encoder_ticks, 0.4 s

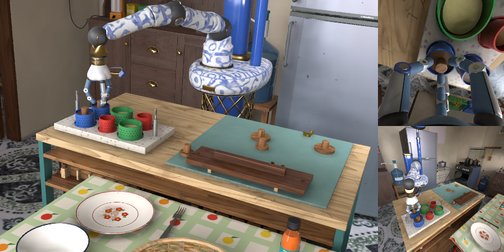R joints 10 69 -35 47 34 72 -28, 641 -244 94, -2 1 -100, 99 -14 -2, 35, tips 0 -26 146, 23 12 147, -21 12 146. Torso joints 567. Base. Camera 2034 784 698, -84 -39 -38, -44 90 6
2159,2835,1649,2583,2437,2873,1728,35,0,-26,146,23,12,147,-21,12,146,567,0,0,2048

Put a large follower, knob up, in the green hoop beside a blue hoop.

2149,2822,1620,2582,2456,2897,1722,39,0,-27,146,24,13,147,-24,14,146,566,0,0,2048
